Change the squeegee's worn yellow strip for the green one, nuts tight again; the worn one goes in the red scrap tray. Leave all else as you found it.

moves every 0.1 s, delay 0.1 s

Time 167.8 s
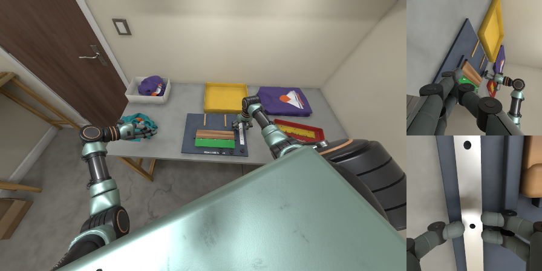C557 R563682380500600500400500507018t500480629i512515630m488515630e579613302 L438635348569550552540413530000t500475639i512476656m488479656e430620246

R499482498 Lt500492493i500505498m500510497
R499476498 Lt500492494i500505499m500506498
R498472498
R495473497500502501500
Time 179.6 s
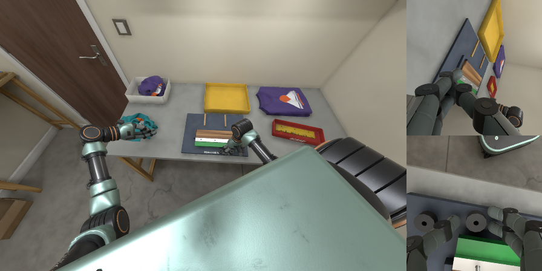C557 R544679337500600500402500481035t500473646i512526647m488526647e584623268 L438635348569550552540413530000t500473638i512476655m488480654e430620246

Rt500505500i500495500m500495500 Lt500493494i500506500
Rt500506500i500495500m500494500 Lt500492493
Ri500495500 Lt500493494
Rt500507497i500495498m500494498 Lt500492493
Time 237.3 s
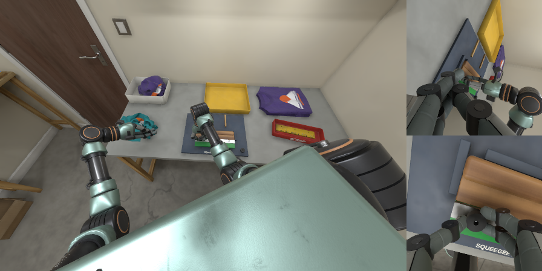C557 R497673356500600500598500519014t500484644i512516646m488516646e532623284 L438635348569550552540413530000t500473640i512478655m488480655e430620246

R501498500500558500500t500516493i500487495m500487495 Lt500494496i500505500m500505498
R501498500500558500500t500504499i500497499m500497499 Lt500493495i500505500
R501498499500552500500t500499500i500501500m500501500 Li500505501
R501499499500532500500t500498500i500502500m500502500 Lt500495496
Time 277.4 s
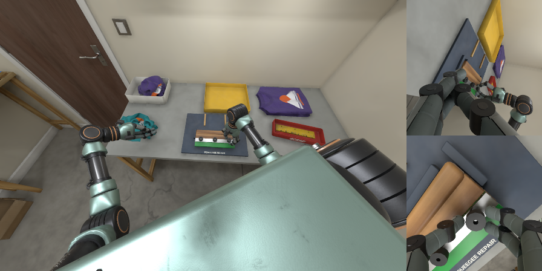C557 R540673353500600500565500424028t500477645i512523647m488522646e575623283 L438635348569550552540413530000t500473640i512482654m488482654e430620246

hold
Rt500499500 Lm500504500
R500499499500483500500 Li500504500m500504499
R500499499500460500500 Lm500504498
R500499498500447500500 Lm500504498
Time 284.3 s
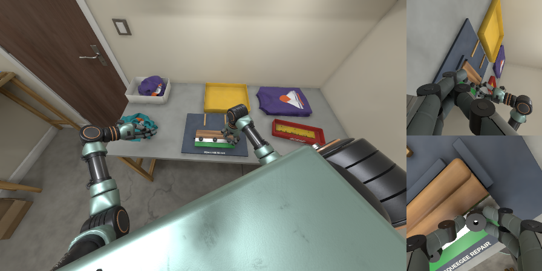C557 R540673353500600500582500443022t500480644i512519646m488520646e575623283 L438635348569550552540413530000t500473640i512482654m488482654e430620246

R500499498500444500500 Lm500504499
R500499498500443500500 Lt500494495i500504500
R500499498500443500500t500498501i500501500m500502500 Li500505500
R500499498500444500500t500498501i500502500 Lm500504498
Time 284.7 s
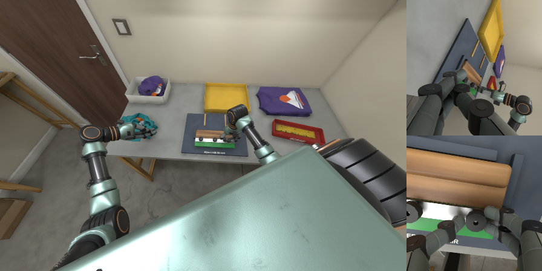C557 R540673353500600500597500524024t500479644i512521646m488520646e575623282 L438635348569550552540413530000t500473640i512481654m488482654e430620246

R500499498500443500500t500497501m500502501 Lt500494496
R501499498500443500500 Li500505499
R501499498500443500500 Lt500494495
R501499499500442500500 Lt500493495i500505498m500503500
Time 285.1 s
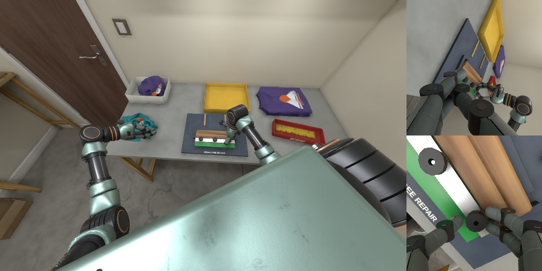C557 R540673353500600500546500589029t500477645i512523646m488523647e576623282 L438635348569550552540413530000t500473640i512481655m488483653e430620246

R501499499500443500500 Lm500503501
R501499499500443500500 Lt500494495
R501499499500443500500
R501499499500442500500 Lm500504499
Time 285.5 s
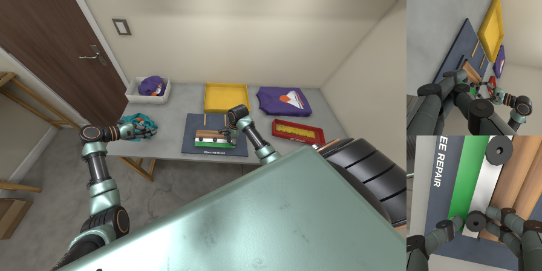C557 R540673353500600500454500589029t500476645i512523646m488523647e576623282 L438635348569550552540413530000t500473640i512482654m488482654e430620246

R501499500500442500500
R501499500500442500500
R500499500500443500500 Li500504500
R500499500500444500500 Lt500494496m500504499
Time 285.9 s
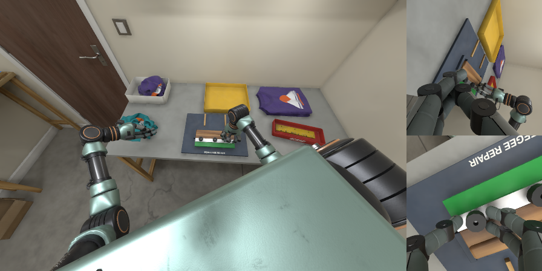C557 R540673353500600500403500523029t500476645i512523646m488523647e577623282 L438635348569550552540413530000t500473640i512482654m488483654e430620246

R500499500500443500500 Li500504501
R500499500501442500500 Li500504500m500503498
R500499500501443500500 Lt500493495i500505499
R499499500500442500500 Lt500494495m500503499
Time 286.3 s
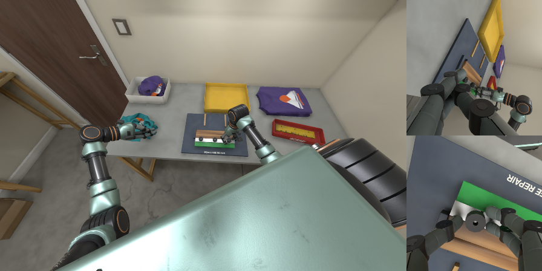C557 R540673353500600500419500441029t500476645i512523646m488523647e577623283 L438635348569550552540413530000t500473640i512481655m488483653e430620246

R499499500500443500500 Lt500493495m500503500
R499499499500442500500t500503500i500497500m500496500 Lt500494495i500505498m500503501
R499498499500443500500t500504500i500495500m500495500
R499498499500444500500t500504500m500495500
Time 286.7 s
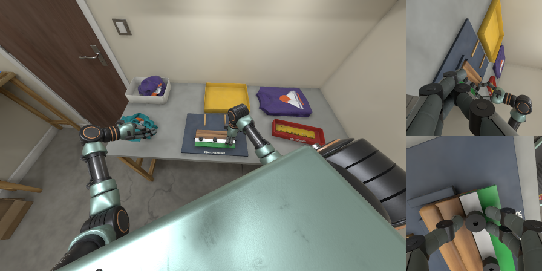C557 R540673354500600500490500401024t500479645i512521646m488520647e576623283 L438635348569550552540413530000t500473640i512482654m488482654e430620246

R499499499500461500500t500504500i500495500m500496500
R500499499500484500500t500506498i500496499m500494498 Lm500504499
R500499499t500519492i500486495m500485494 Li500504500
R500499499501501500500t500529484i500478490m500477489
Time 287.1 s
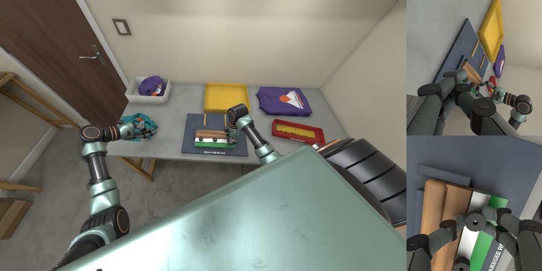C557 R540673354500600499525499403018t500482645i512517646m488517646e576623283 L438635348569550552540413530000t500474640i512482654m488483654e430620246

R500499499501519500500i500478490 Li500504500m500503498
R501498499500542500500t500529485i500477490m500476490
R501498499500555500500t500530484i500476489m500475489
R501498498500558500500t500530483 Lm500503500
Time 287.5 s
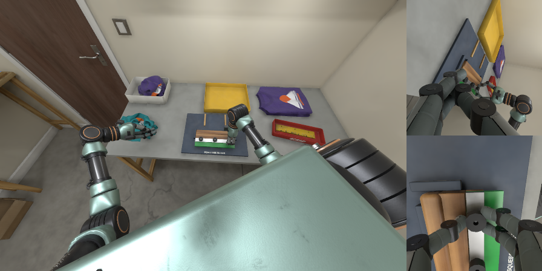C557 R540673354500600500485500401016t500483644i512516646m488516646e576623283 L438635348569550552540413530000t500473640i512481655m488483653e430620246

R501498498500558500500t500531483i500475489m500474488 Li500505499
R501498498500557500500 Lt500494496i500505498
R501498498501557500500t500532481i500474488m500473487
R500498497501557500500
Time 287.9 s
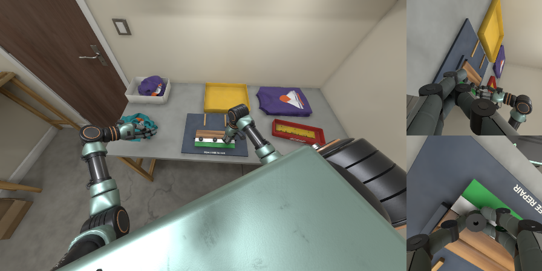C557 R540673353500600500416499446016t500483644i512516646m488516646e576623283 L438635348569550552540413530000t500474640i512482654m488483654e430620246

R500498497500558500500t500531482i500475488 Lt500493495i500504499
R500498498499557500500 Lt500494495i500504500
R500498498500557500500
R499498498500558499500t500530483i500477489m500474488
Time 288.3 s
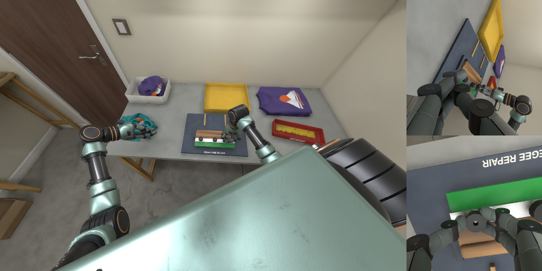C557 R540673353500600500408500538015t500483644i512515646m488516646e577623282 L438635348569550552540413530000t500473640i512481654m488483654e430620246

R499498498500558500500 Lt500494496m500503499
R499498498500559500500
R499498498500557500500 Li500504499m500503498
R499498498500557500500 Lt500493495
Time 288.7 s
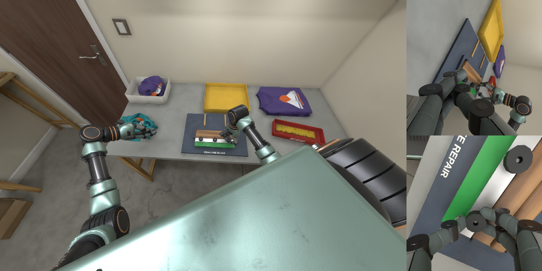C557 R540673353500600500459500591015t500483644i512515646m488516646e576623282 L438635348569550552540413530000t500473640i512481655m488483653e430620246

R499498499500557500500 Lt500494495i500505498m500503499
R499498499500558500500 Li500505498m500503500
R499498499500557500500 Lm500503501
R499498499500558500500
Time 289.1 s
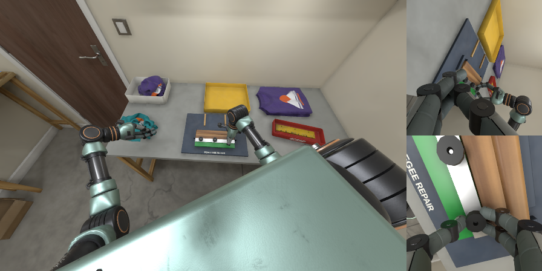C557 R540673353500600500551500586015t500483644i512515646m488516646e576623282 L438635348569550552540413530000t500473639i512482653m488482653e430620246

R499498499500558500500
R499498500500559500500 Lt500494496i500504500
R499498500500558500500 Lm500504499
R500498500500558500500
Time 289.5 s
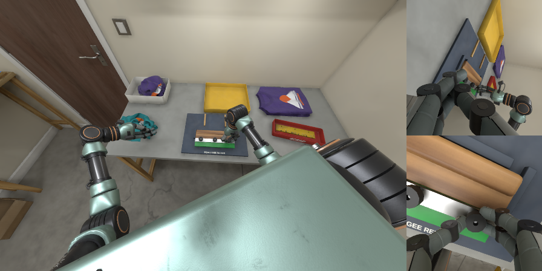C557 R539674353500600500598500518014t500484644i512515645m488516646e575623282 L438635348569550552540413530000t500473640i512482654m488482654e430620246

R500498499500557500500t500529484i500479490 Li500504500
R500497499500557500500
R500497499501558500500t500528485m500475488 Lm500504499
R500498498501546500500t500527485i500481491
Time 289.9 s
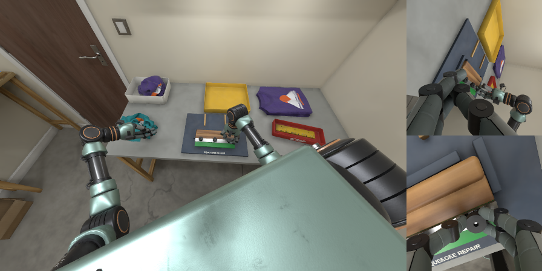C557 R540673353500600500579500438014t500484644i512513645m488517646e575623282 L438635348569550552540413530000t500473640i512481655m488483654e430620246

R499498498500523500500t500526486i500483492 Li500505499m500503498
Rm500475488
Lt500494495i500505498
hold
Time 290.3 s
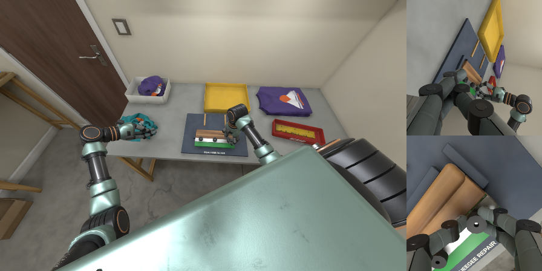C557 R540673354500600500565499424014t500484644i512513645m488517646e575623283 L438635348569550552540413530000t500473640i512481654m488483652e430620246

Rt500514495i500492497m500486496 Lm500503500
Rt500499500i500499500m500499500 Lt500494496m500503501
Rt500499500i500501500m500501500
Rt500498500i500503500m500502500 Lt500494496
Rt500498500i500504500m500503500 Li500504499
Rt500493500i500510500m500507499 Lt500495495m500504499
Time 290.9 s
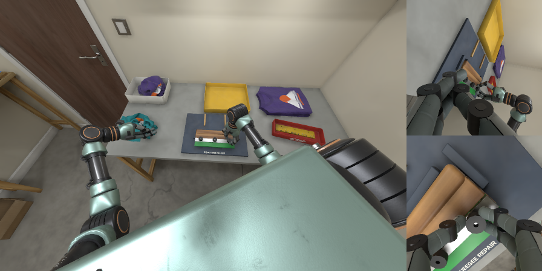C557 R540673354500600500565500424020t500481645i512515646m488520647e575623283 L438635348569550552540413530000t500473640i512482654m488482654e430620246

Rt500492500i500512500 Lt500495496i500504500
Rt500495501i500512501m500504500 Lt500494495
Ri500505501 Lt500494496i500504501
Ri500500501 Li500504500m500503499
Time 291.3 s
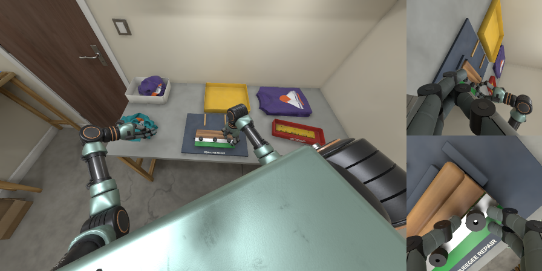C557 R540673354500600500565500424035t500474645i512526646m488526646e575623283 L438635348569550552540413530000t500473640i512482654m488483654e430620246

R500494499t500490500i500507500m500509500
R500486499t500488500i500511500m500512500 Lt500493495m500503498
R499477500503496501500i500510500 Li500505498
R496472501507489501500t500495500 Lm500503499
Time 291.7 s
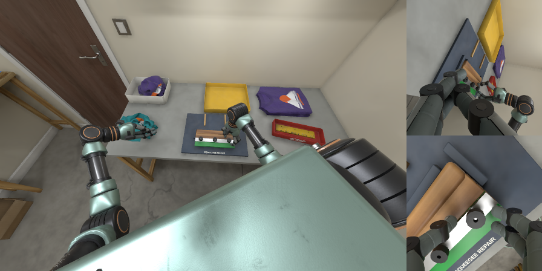C557 R540671354500600500565500424049t500466646i512533647m488533647e576623283 L438635348569550552540413530000t500473640i512481655m488483653e430620246

R493469503511480501500 Lm500503500
R489469506516472500500 Lm500503501
R487470507519468498500
R487471506520467496500 Lm500504499
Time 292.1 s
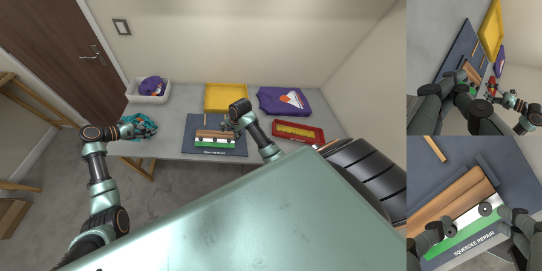C557 R536656357496598519587513452059t500462646i512538647m488538647e579622281 L438635348569550552540413530000t500473640i512482654m488482654e430620246

R489474505518471496500 Li500504498
R491479505514478496500
R495487503509487497500
R497494501504494498500
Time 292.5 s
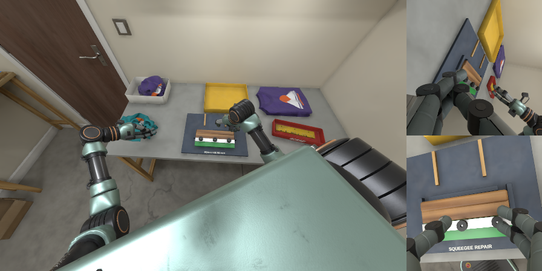C557 R531647360491592539599514491059t500461646i512538647m488538647e580623277 L438635348569550552540413530000t500473640i512482653m488482653e430620246

Li500504500
hold
Li500504501m500504499
hold
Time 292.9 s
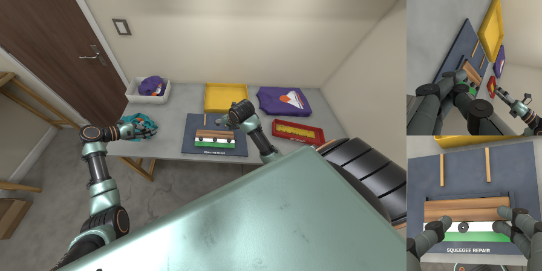C557 R531646360491591541599513494059t500461646i512538647m488538647e580623277 L438635348569550552540413530000t500473640i512481653m488482653e430620246

Li500505499
Lm500503499
hold
Lm500503498
